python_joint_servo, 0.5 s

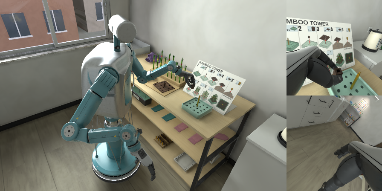R joints -30 41 35 129 29 -74 41, 324 -502 58, -1 -1 -100, 82 -58 0, 96, tips 15 -12 123, 21 106 124, 4 106 125. L joints 28 16 -9 112 18 -70 68, 597 184 170, 42 -64 -64, -83 -55 0, 6, tips 15 -31 124, 16 -60 125, 7 -45 63. Torso joints 295. Base. Camera 372 -1024 879, -10 81 -57, 99 14 2
right.servo_j([-0.528, 0.724, 0.615, 2.252, 0.507, -1.296, 0.710])
right.gripper.move(0.096)
right.move_thumb(0.015, -0.012, 0.123)
right.move_index(0.021, 0.106, 0.124)
right.move_middle(0.004, 0.106, 0.125)
left.servo_j([0.490, 0.279, -0.151, 1.960, 0.311, -1.217, 1.187])
left.gripper.move(0.006)
left.move_thumb(0.015, -0.031, 0.124)
left.move_index(0.016, -0.060, 0.125)
left.move_middle(0.007, -0.045, 0.063)
torso.move(0.295)
base.move(0.000, 0.000, 0.000)

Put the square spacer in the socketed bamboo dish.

left.servo_j([0.731, 0.196, -0.368, 1.860, 0.086, -1.357, 1.456])
left.gripper.move(0.000)
left.move_thumb(0.016, -0.043, 0.120)
left.move_index(0.018, -0.048, 0.122)
left.move_middle(0.007, -0.045, 0.062)
